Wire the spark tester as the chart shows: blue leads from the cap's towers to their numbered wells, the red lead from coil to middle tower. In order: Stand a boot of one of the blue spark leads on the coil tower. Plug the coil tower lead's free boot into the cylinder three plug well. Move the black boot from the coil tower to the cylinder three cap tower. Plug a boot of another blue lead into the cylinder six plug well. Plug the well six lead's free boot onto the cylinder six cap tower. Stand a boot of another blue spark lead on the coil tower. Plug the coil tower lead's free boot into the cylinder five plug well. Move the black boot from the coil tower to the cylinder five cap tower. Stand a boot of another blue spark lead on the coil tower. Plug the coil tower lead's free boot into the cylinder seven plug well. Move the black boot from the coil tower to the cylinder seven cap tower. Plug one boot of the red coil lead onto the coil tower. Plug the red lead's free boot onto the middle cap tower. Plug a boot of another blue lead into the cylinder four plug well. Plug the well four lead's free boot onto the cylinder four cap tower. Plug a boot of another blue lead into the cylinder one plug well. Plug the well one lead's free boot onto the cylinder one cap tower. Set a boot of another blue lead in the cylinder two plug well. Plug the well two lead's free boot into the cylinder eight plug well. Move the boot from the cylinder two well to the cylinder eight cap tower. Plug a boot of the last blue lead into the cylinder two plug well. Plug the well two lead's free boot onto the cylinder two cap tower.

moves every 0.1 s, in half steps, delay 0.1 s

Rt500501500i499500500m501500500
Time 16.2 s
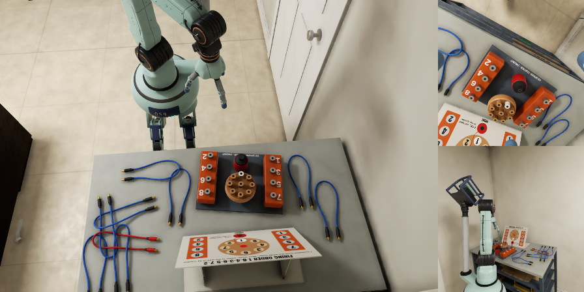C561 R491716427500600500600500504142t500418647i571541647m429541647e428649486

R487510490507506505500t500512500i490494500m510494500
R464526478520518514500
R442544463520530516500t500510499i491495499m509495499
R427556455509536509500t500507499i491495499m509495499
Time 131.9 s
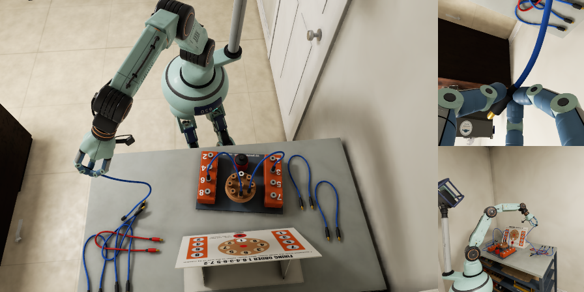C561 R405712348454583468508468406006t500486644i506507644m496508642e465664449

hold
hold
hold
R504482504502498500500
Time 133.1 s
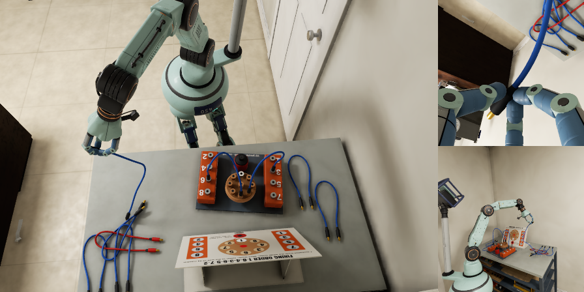C561 R413703362457588480525490404006t500486645i506507644m496507642e469660456

R559506594544464498500t500534475i465476459m530477465
R564514603547462497500
R568520607547460497500
R572522606545456496500
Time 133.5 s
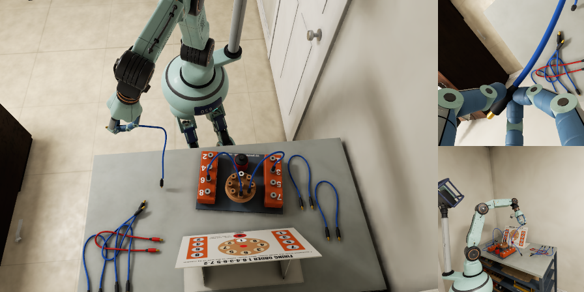C561 R426704383460592498549519415006t500486644i506507644m496508642e475654467

R576522604544454498500
R581520594538454502500
R588518583534452503500
R595514572529450509500
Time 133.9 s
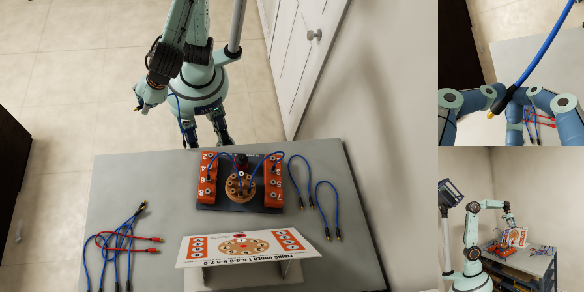C561 R442708405458590512573542446006t500486644i506507644m496508642e481650483

R602514562525448515500
R608512551520448520500
R615510539516446524500
R624508528507448527500
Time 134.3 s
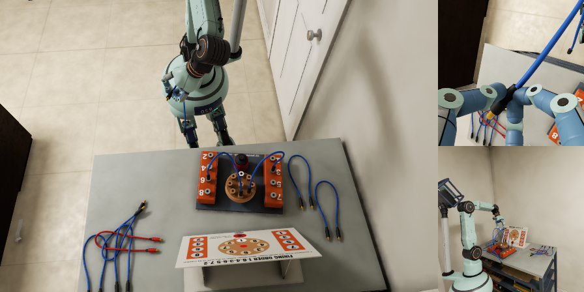C561 R463711419443582509580557485006t500486644i506507644m496508642e480649497

R629508519501450528500
R630508509499450528500
R624508502499454526500
R619508498500458524500
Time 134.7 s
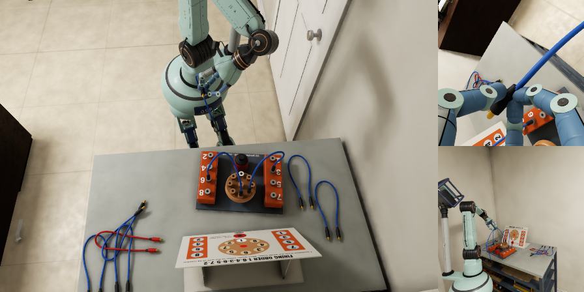C561 R489712423427567485565574516006t500486644i506507644m496508642e477649493

R607508495500460522500
R594512489502464520500
R580514486504466519500
R568516481508468521500
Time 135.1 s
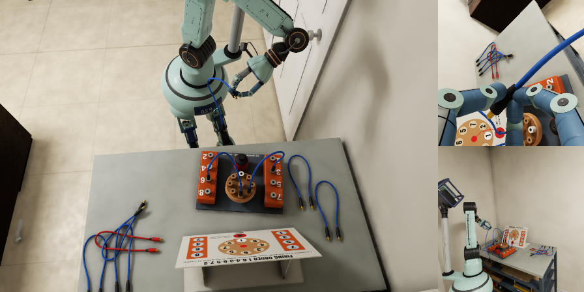C561 R512713421424554463544584532006t500486644i506507644m496508642e489651484

R556516477512470523500
R547520474519470528500t500529480i469478467m527480472
R535522471525472533500t500524485i474481475m522482480
R527522469532474537500m521483480
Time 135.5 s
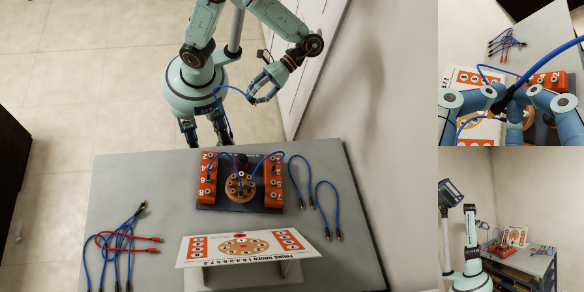C561 R525716416425544450519586548006t500486644i506507644m496508642e500654479

R519524466536476540500
R517526468536478540500
R515530469534480538500
R515536471533482535500
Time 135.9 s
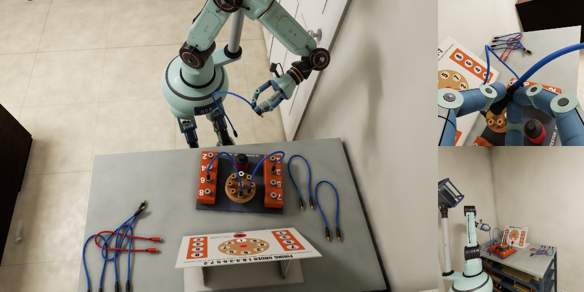C561 R530721409423536447485570569006t500486645i506507644m496507642e509658474

R513542475529484533500
R510548479525486529500
R508554483522490524500
R505560486518490524500
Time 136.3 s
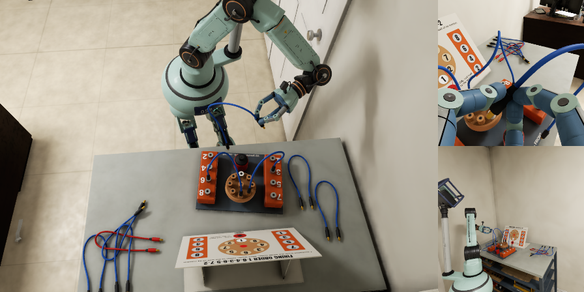C561 R533730403421528445461547580006t500486645i506507644m496507642e518664469

R503566488516490522500
R497572492514490521500
R493570493510490521500
R494544497507494513500
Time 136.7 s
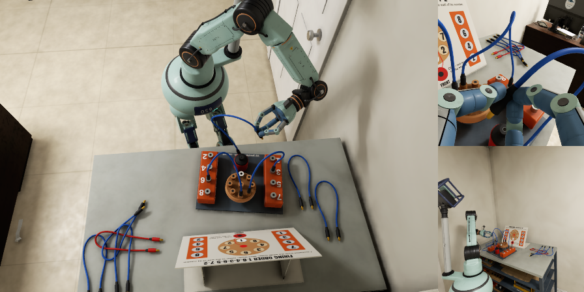C561 R534744400421521443449529581006t500486645i506507644m496507642e526672464

hold
hold
hold
R494528497505496513500
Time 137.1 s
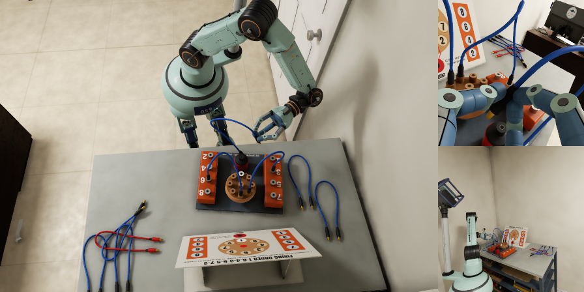C561 R533750400421518441445523580006t500486645i506507644m496507642e529675462

R486558495508492523500
R482564494509490527500
R480556494509492527500
R477550494509492527500
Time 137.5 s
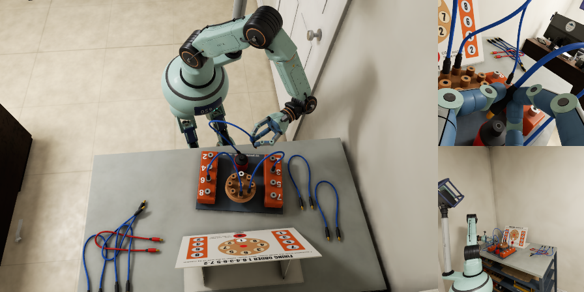C561 R531759399422510438439511578006t500486645i506507644m496507642e534681458

R477542494509492527500
R477532494509494527500
R477526494508496525500
R482516494505498515500
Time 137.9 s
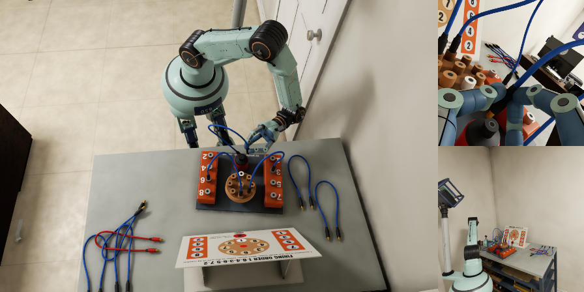C561 R525768397425499434435493575006t500486645i506507644m496507642e539690453

R490508497
hold
R498502500
hold
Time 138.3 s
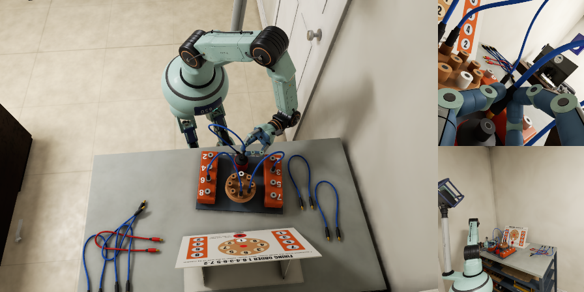C561 R523770396425495434435487574006t500486645i506507644m496507642e540693451

R500500500500500502500
hold
hold
hold
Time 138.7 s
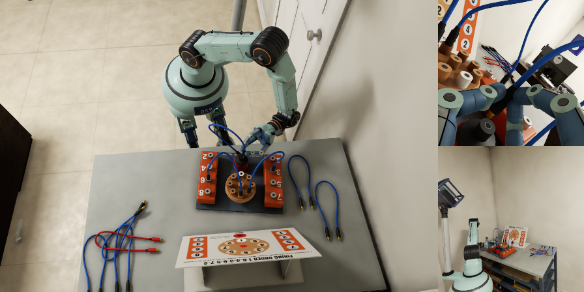C561 R523770396425495434435486574006t500486645i506507644m496507642e540694451

hold
R500480500498500496500
R502458502499500492500
R504442504497502488500
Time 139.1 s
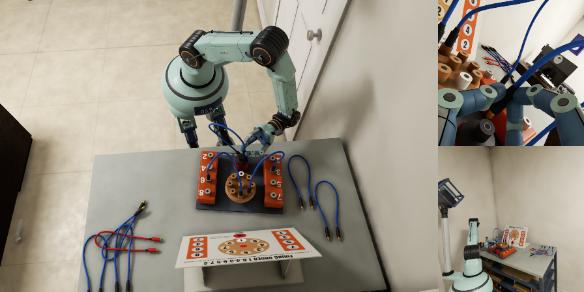C561 R523769396425495434434488575006t500486645i506507644m496507642e539692452

R505432507494504483500
R509422509492504479500
R511414511493506473500t500528482i471479470m525481475
R513410515489510469500t500531479i468477465m528479471
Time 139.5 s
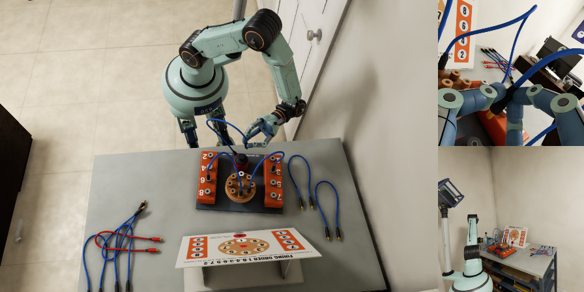C561 R524755398424502435435499576006t500486645i506507644m496507642e532679458

R514410518487512467500t500534475i465476459m531477465
R517414516487512467500
R515422516489512469500
R511436513490512475500
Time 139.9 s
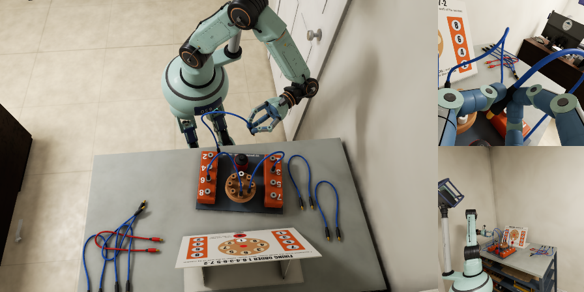C561 R527735401421517440444521580005t500486644i506507644m496507642e520666467

R507452509492510481500
R506474505495506489500
hold
hold
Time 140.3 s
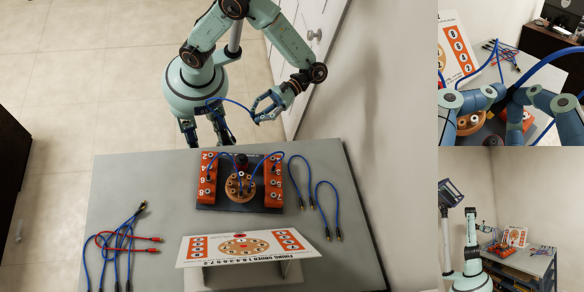C561 R529725404421526445454533582005t500486644i506507644m496507642e514661471

hold
hold
hold
hold
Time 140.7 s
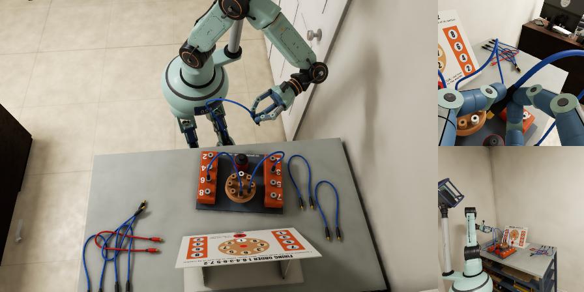C561 R529725404421526445454533582005t500486644i505507644m496507642e514661471

hold
hold
hold
hold
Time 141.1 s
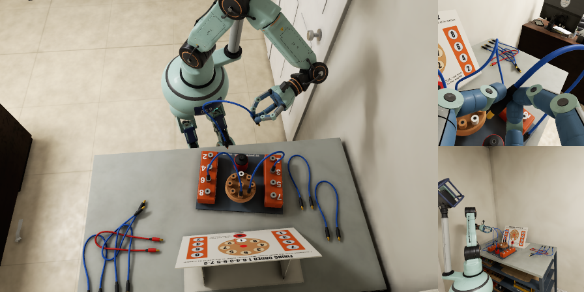C561 R529725404421526445454533582005t500486644i506507644m496507642e514661471

hold
hold
hold
hold
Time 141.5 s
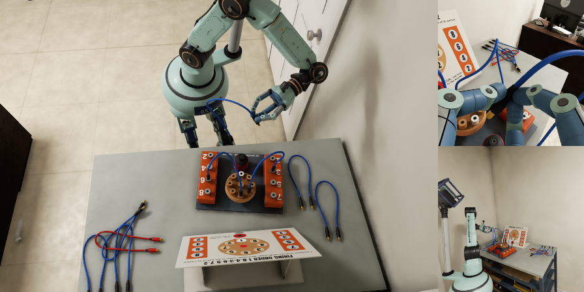C561 R529725404421526445454533582005t500486644i505507644m496507642e514661471

hold
hold
hold
hold
